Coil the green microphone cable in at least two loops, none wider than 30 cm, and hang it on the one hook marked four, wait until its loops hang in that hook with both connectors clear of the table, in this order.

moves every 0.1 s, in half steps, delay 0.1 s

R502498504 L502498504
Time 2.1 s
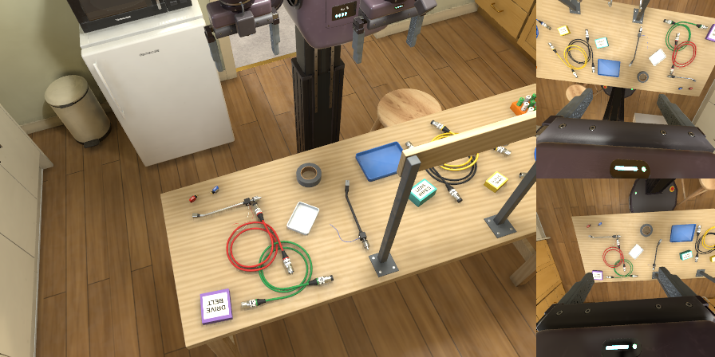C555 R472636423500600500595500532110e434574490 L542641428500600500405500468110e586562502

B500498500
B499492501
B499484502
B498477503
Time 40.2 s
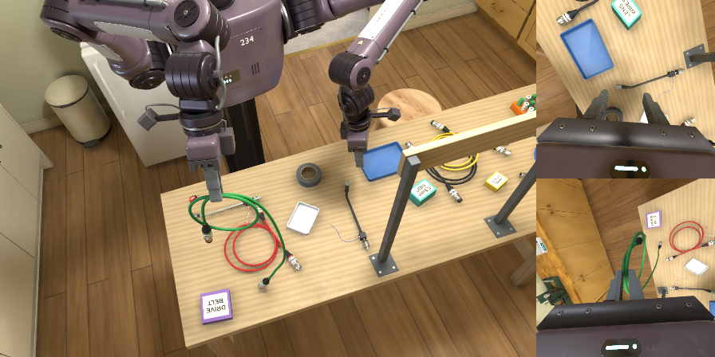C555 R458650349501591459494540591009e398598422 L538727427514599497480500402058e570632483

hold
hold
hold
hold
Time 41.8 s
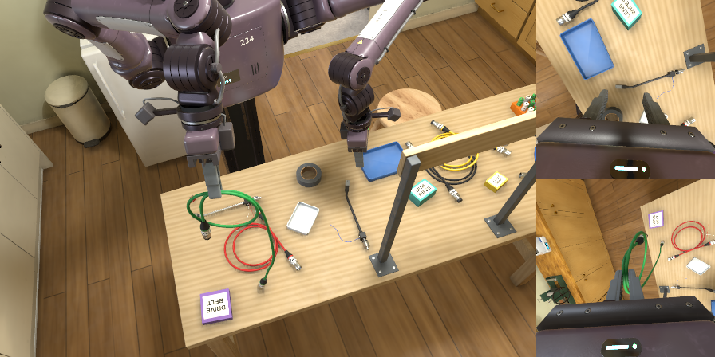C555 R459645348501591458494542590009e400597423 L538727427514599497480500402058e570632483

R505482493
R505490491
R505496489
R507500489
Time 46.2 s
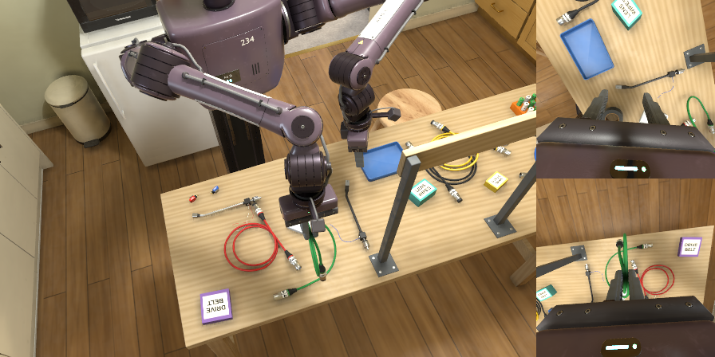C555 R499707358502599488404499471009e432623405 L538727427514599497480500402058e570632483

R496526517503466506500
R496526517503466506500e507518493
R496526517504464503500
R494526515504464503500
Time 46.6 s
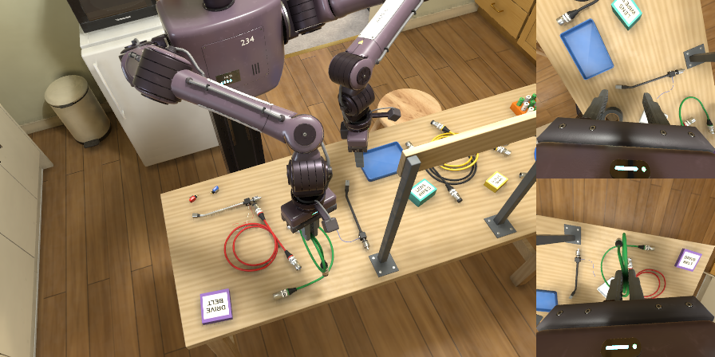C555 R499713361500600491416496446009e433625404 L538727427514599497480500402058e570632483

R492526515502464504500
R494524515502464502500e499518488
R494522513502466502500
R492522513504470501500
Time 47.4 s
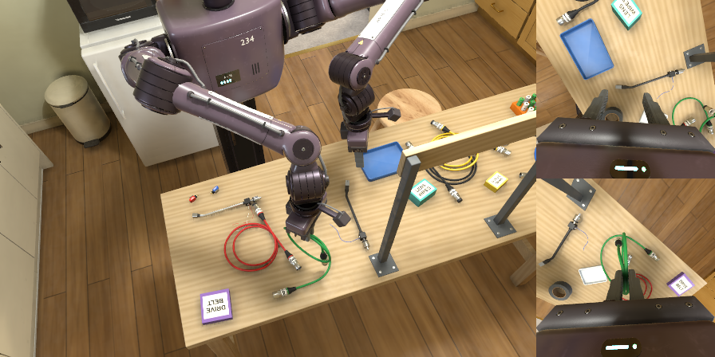C555 R498723366500600497450497413009e432628401 L538727427514599497480500402058e570632483

hold
hold
hold
hold
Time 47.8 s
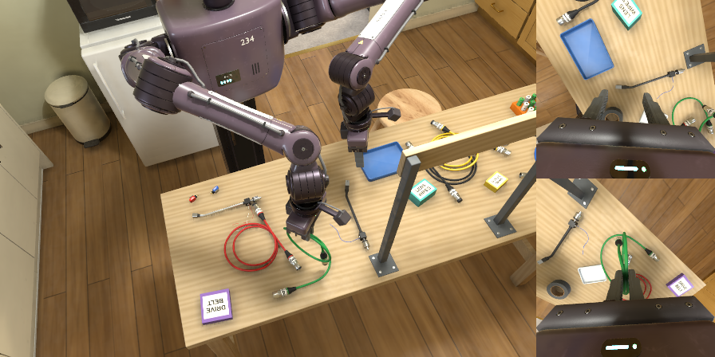C555 R498724366500600497451497413009e432628402 L538727427514599497480500402058e570632483

hold
hold
hold
hold
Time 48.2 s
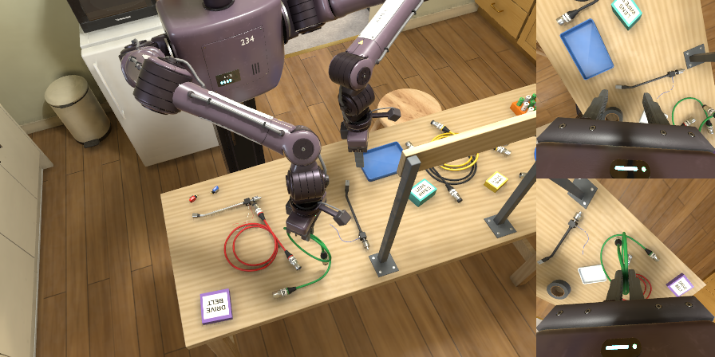C555 R498724366500600497451497413009e432628402 L538727427514599497480500402058e570632483

R497504504500492498500
R497510508502484500500e501514494
R498518514502476500500e503520492
R498524518502470500500e505516495
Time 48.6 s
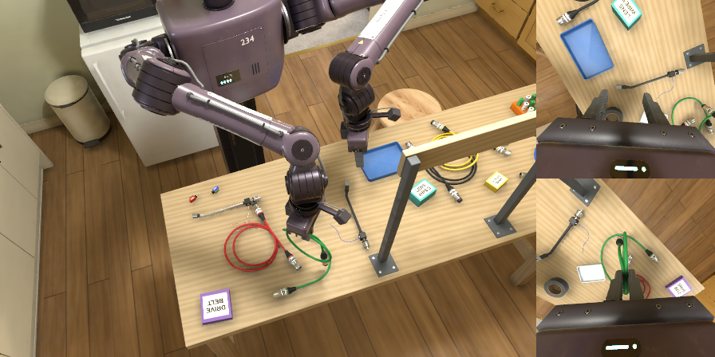C555 R498725367500600497456498410009e432629401 L538727427514599497480500402058e570632483

R498526518502466500500e508510499
R498526514502464500500e512512499
R499530506502464500500e513528492
R501536496502464500500e515542488
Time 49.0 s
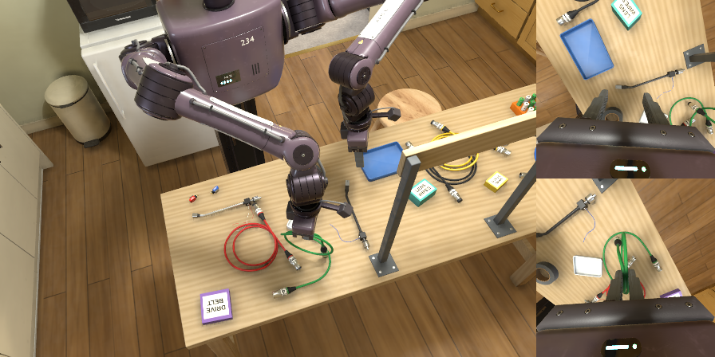C555 R498731370500600499480499402009e432631400 L538727427514599497480500402058e570632483

R504538483502464500500e519548490
R505540475500464500500e525552493
R507544473500466500500e526558495
R507546473500472500500e528562498
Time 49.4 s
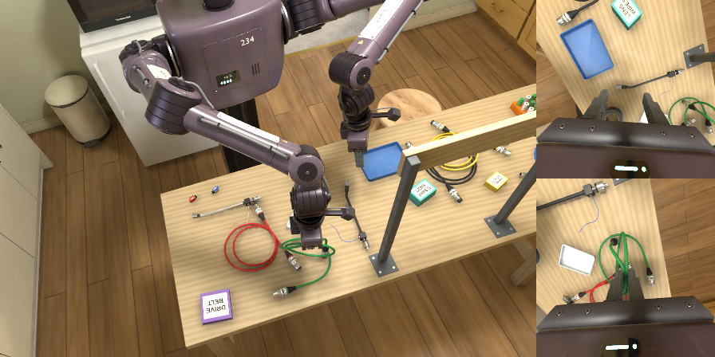C555 R499740367500600500508500400009e435640398 L538727426514599497480500402058e570632483

R506548471500478500500e533568504
R506550469500484498500e531570508
R505552473500490498500e534572514
R503552475498494500500e541570523
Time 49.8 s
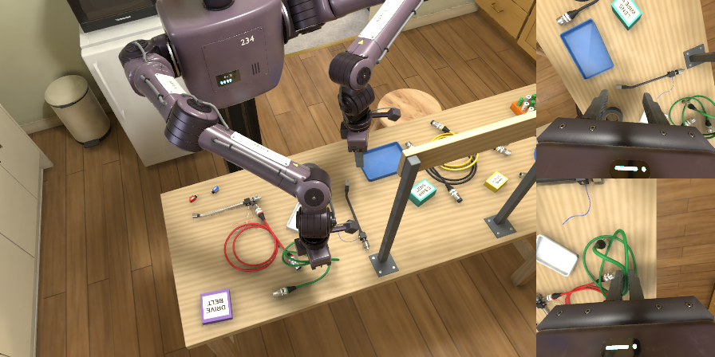C555 R502751360500600501525501403009e441654398 L538727427514599497480500402058e570632483

R500548482498496500500
R499546492
R496540499
R494536503
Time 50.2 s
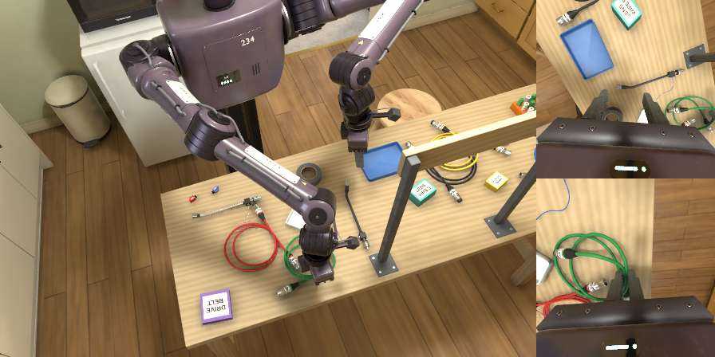C555 R503762355500600500528500404009e447666402 L538727427514599497480500402058e570632483

R494526503
R495518505
R495510505
hold
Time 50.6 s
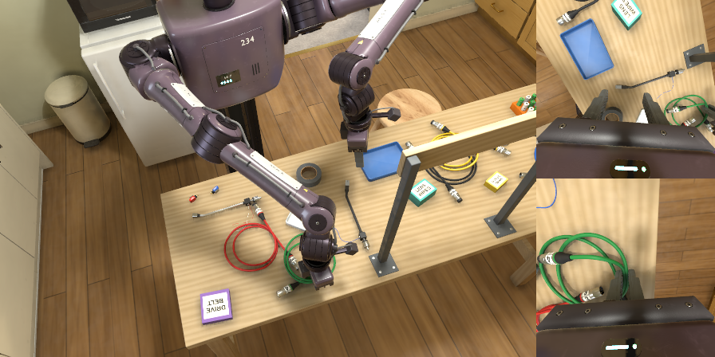C555 R503769355500600500528500404009e449672404 L538727427514599497480500402058e570632483

hold
R493496505500498500500
hold
R494498503
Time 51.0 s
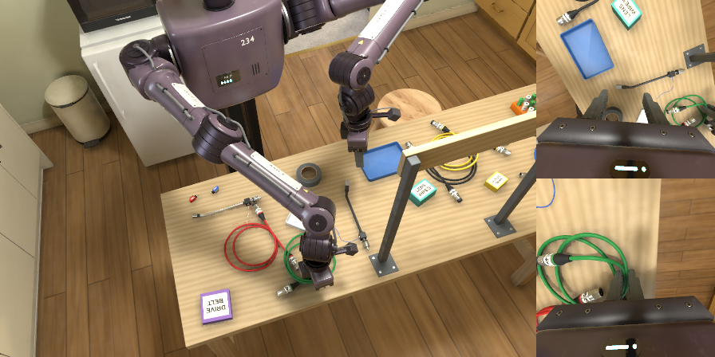C555 R503769355500600500529500404009e449672404 L538727427514599497480500402058e570632483

hold
hold
hold
hold
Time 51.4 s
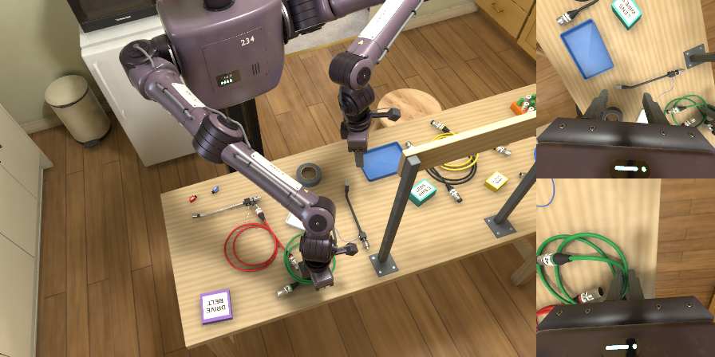C555 R503769355500600500529500404009e449672404 L538727427514599497480500402058e570632483

R493498505
R493496507
R493496505
hold
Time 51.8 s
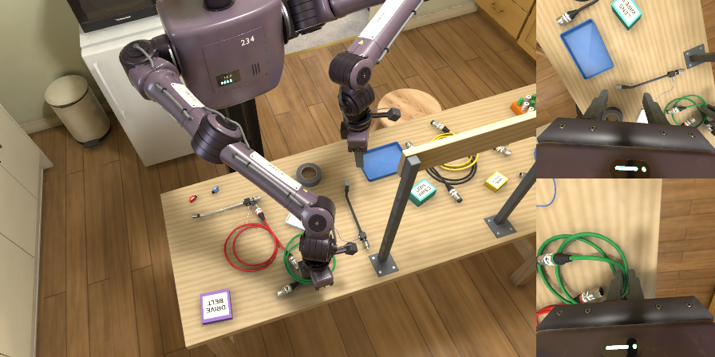C555 R502769355500600500529500404009e449672404 L538727427514599497480500402058e570632483

hold
hold
R493498507500496500539
R493498509500492500500
R493498509500490500500
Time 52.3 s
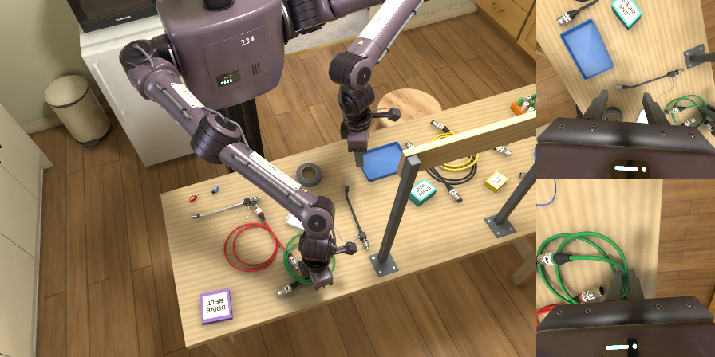C555 R502769356500600500530500405009e448671403 L538727427514599497480500402058e570632483

R493498511500488500500
hold
R493498505
hold
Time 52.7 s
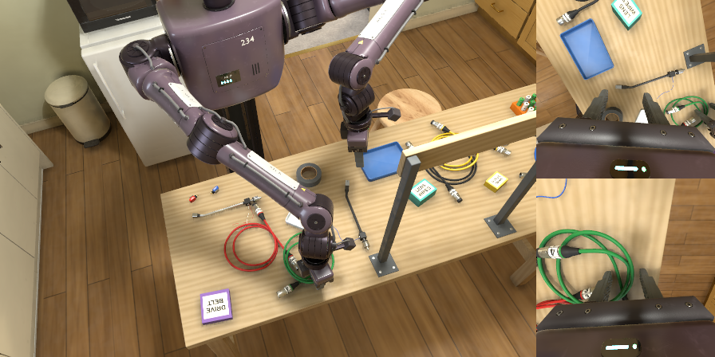C555 R502769357500600500537500407048e447670402 L538727427514599497480500402058e570632483

hold
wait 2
R497502504500498500500
R499506506
R501508506
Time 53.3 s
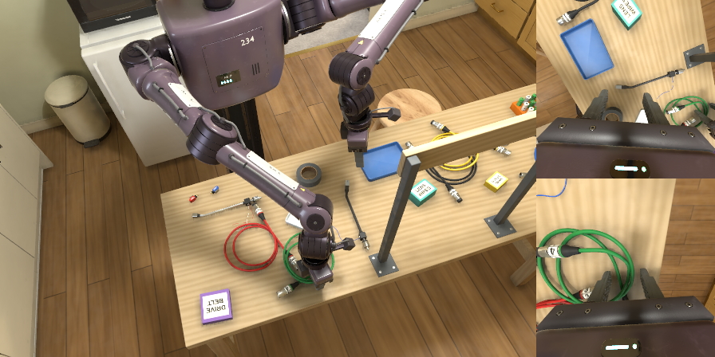C555 R502770357500600500537500407048e447670402 L538727427514599497480500402058e570632483

R501510506500498498500
R499510508
R497506506
R497502504
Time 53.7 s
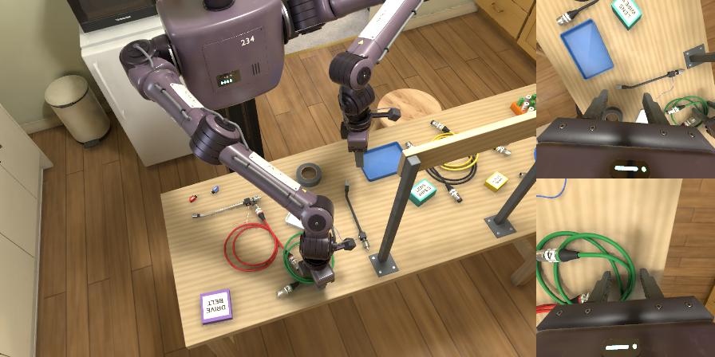C555 R503772358500600500538500408048e448672403 L538727427514599497480500402058e570632483

hold
hold
R497502504500500500460
R497502504500500500460
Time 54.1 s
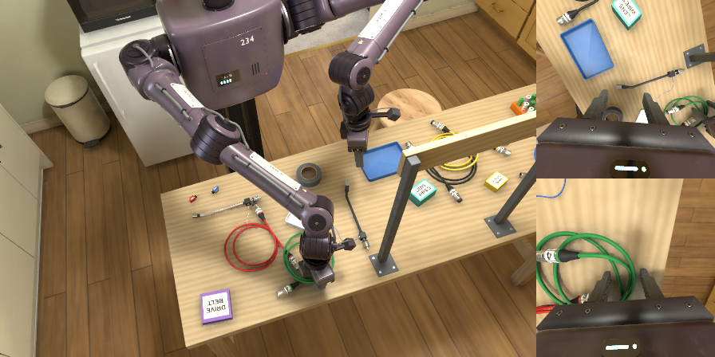C555 R503772358500600500538500408048e448672404 L538727427514599497480500402058e570632483

R497502504500500500460
R497502504500500500460
R495502505500500500490
R495502505500500500493
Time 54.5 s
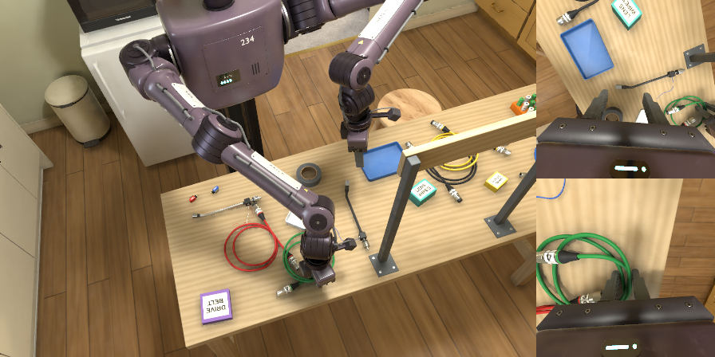C555 R503772358500600500539500408014e449672404 L538727427514599497480500402058e570632483

R494502503500500500495
hold
hold
hold
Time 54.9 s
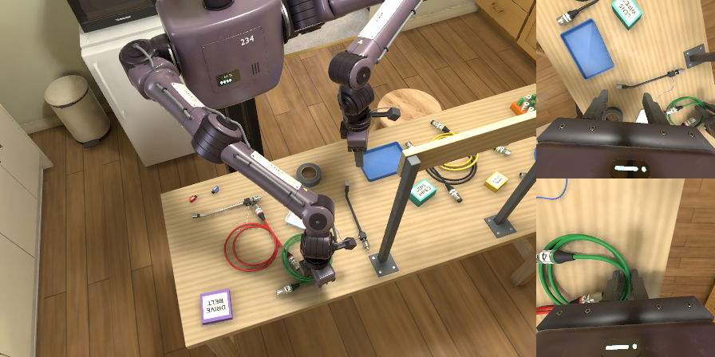C555 R503772358500600500539500408011e449672404 L538727427514599497480500402058e570632482

hold
hold
R493490505
R493478505
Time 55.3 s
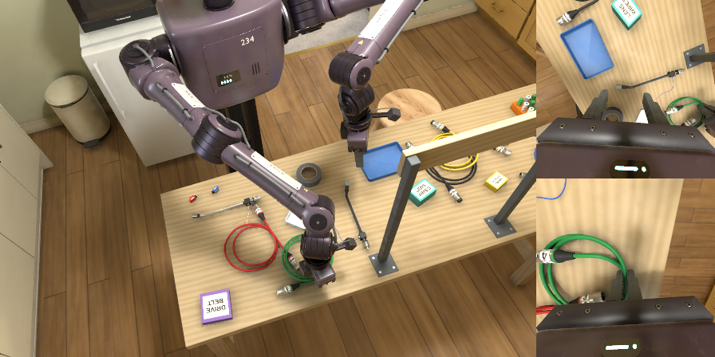C555 R503772358500600500539500408006e449672404 L538727427514599497480500402058e570632482

R494460503
R495446507e488470487
R491436511e480468482
R488432520
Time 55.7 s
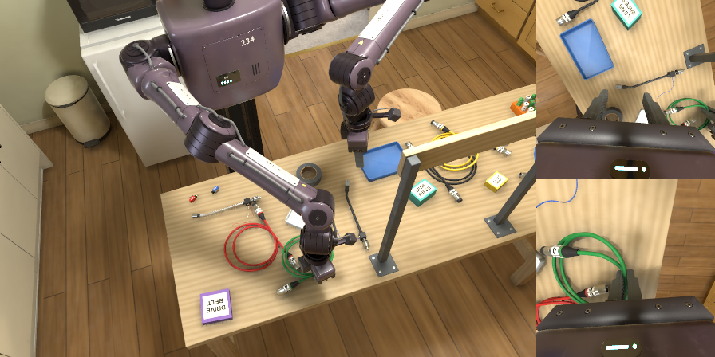C555 R503765358500600500539500408006e446666401 L538727427514599497480500402058e570632483

R485430526
R482428534
R479428541
R477428545
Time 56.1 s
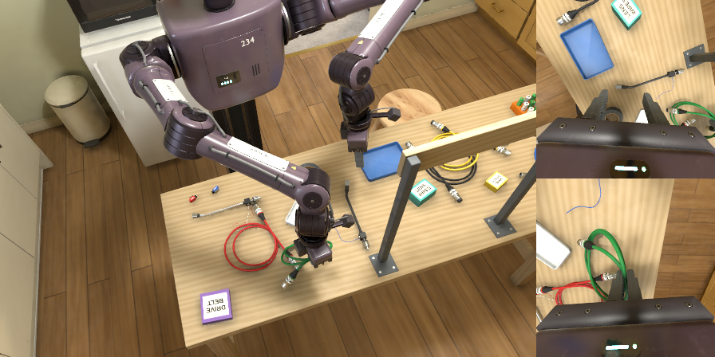C555 R500750364500600500539500408006e437654395 L538727427514599497480500402058e570632483

R479428545
R481428543e472450500
R482426536e479438509
R486424530e484436516
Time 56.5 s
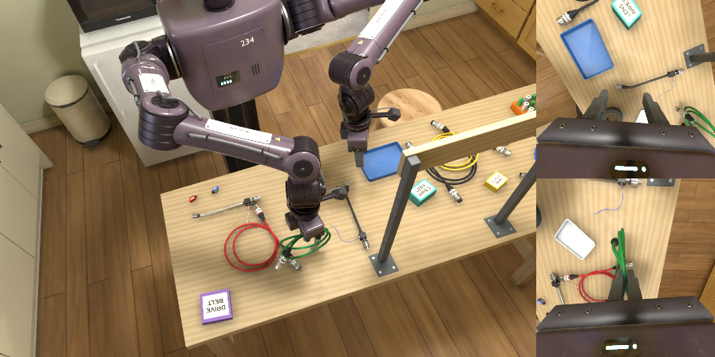C555 R496734373500600500539500408006e427643393 L538727427514599497480500402058e570632483

R487424526e486446518
R489428522e491450521
R492444515e495454523
R493460511e498470516
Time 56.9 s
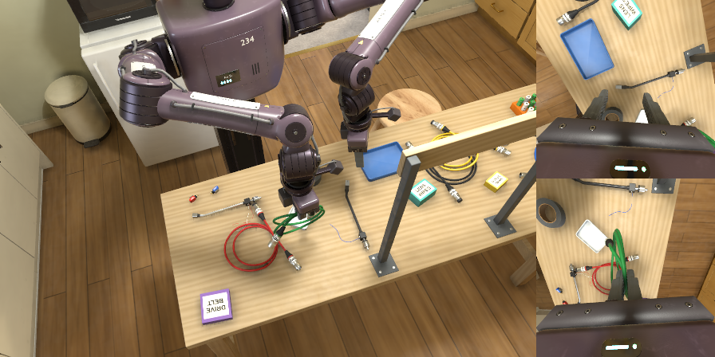C555 R494718379500600500539500408006e423629397 L538727427514599497480500402058e570632483

R495478507e501490506
R496492502e502498502
hold
hold
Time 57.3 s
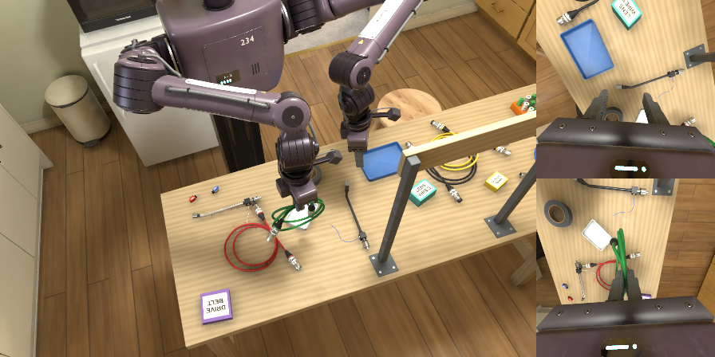C555 R493712380500600500539500408006e422625399 L538727427514599497480500402058e570632483

hold
hold
R498498500
hold
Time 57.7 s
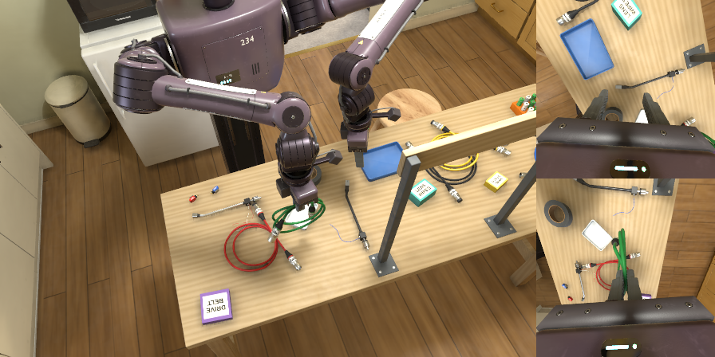C555 R494712380500600500539500408006e423625399 L538727427514599497480500402058e570632483

R498500500
R498498500
hold
hold
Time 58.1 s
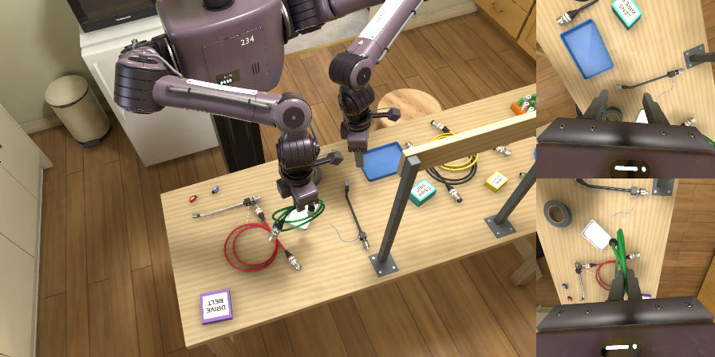C555 R494712380499600500539501408006e423625399 L538727427514599497480500402058e570632483

hold
hold
hold
hold
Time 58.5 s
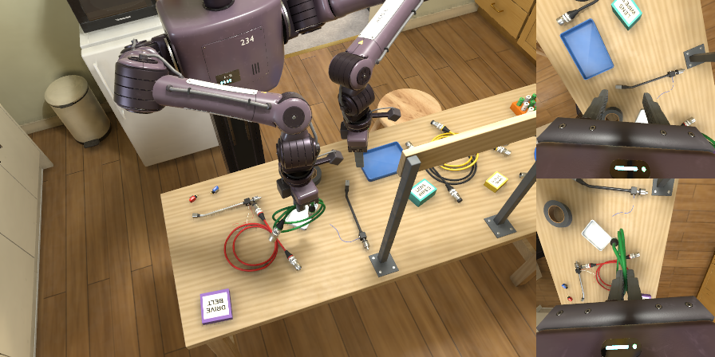C555 R494712380499600500539500408005e423625400 L538727427514599497480500402058e570632483

hold
B499502500
B497509502
B495520505
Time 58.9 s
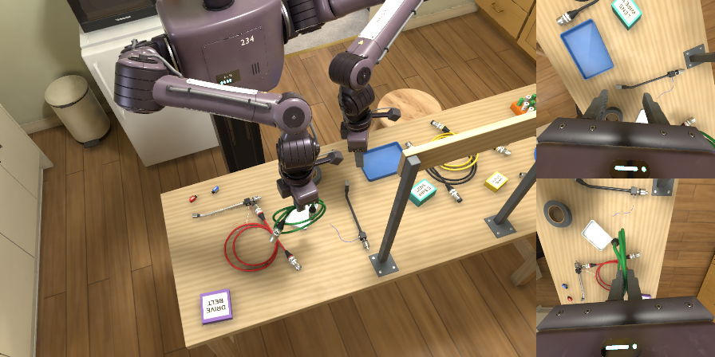C555 R494712380500600500539501408005e423625400 L538727427514599497480500402058e571632483

B492530508
B488539511
B486546513
B485551514
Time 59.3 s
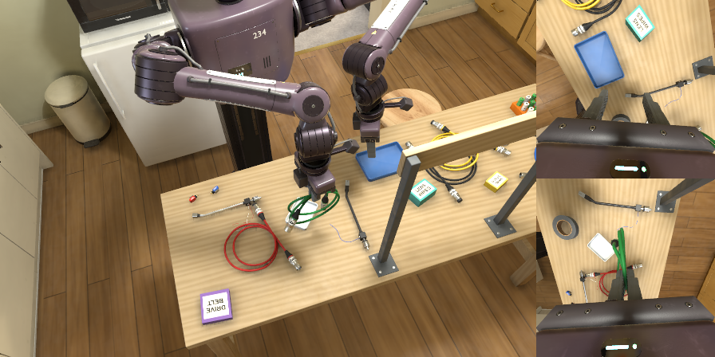C555 R506712388500600501541501409005e436625407 L549727436514599498482501402058e581632494

B485553514
B485552514
B485550514
B486546512
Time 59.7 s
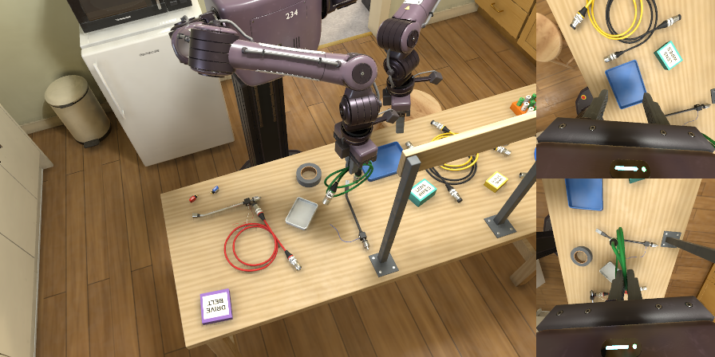C555 R531712407499600500545500411006e458625422 L572727457514599498486500401058e600632515

R494498501500500498500 B489539510
B491531509
B494521506
B497511503
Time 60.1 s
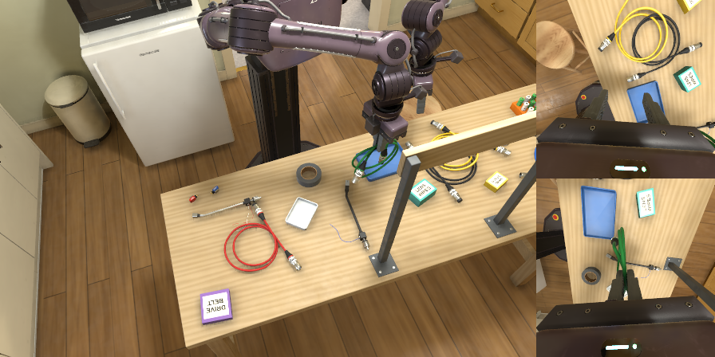C555 R549712422500600500548500412006e475625434 L588727473514599498490500401058e614632531

hold
hold
hold
hold
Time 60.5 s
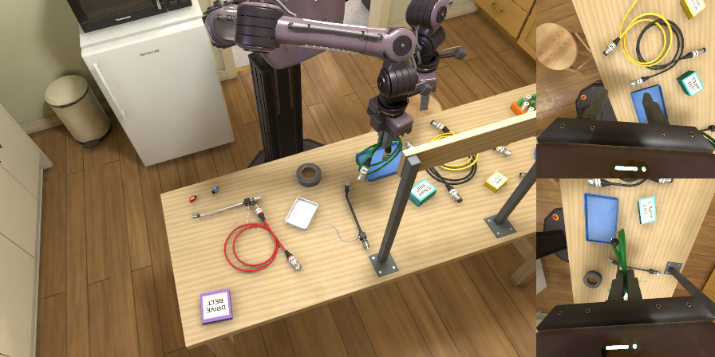C555 R550712423500600500548500412006e477625436 L589727475514599499490500400058e616632534

hold
hold
hold
hold
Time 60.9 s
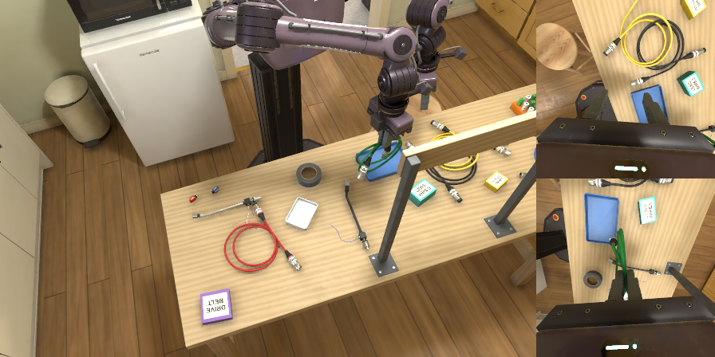C555 R551712424500600500548500412006e478625436 L590727476514599499490500400058e616632535

hold
hold
hold
R508486497494500497500
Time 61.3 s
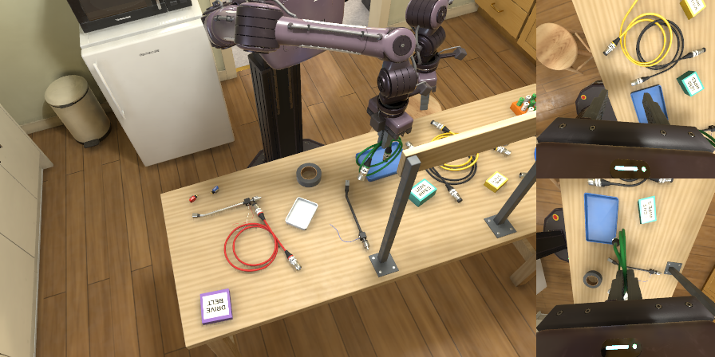C555 R551712424500600500548500412006e478625436 L589727475514599499490500400058e616632534

R517474492487502494500 L498498502
R522462485483504490500
R526452481478504489500
R529442476472504485500
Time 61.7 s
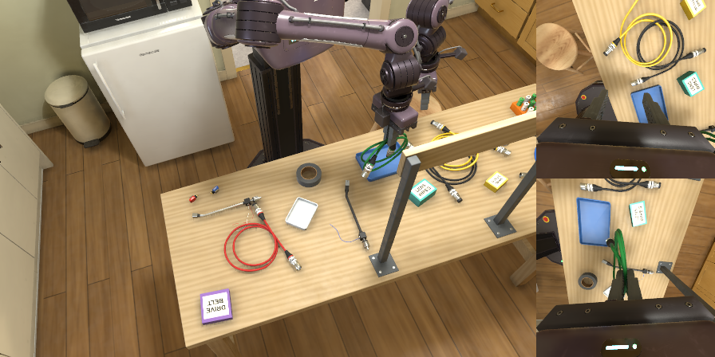C555 R554707422504600492547491412006e478622438 L590727475514599499490500400058e616632535

R531434476470504484500
R526430479468506484500
R518428480466506484500
R510428483466506484500
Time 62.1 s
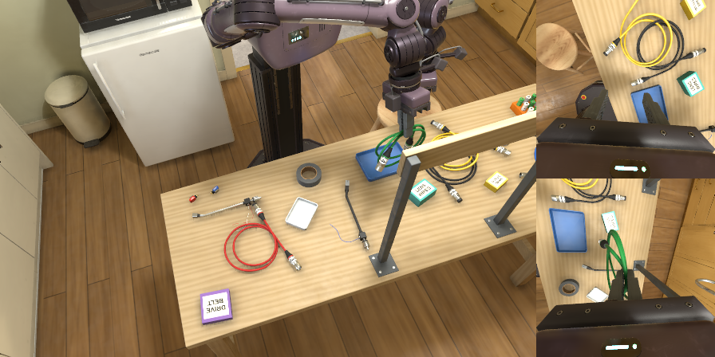C555 R561694416514594470541467415006e478616443 L590727475514599499490500400058e616632534

R502430486468506484500
R497436488472504485500
R493444493476504489500e487470528
R493456495481504492500e492470533
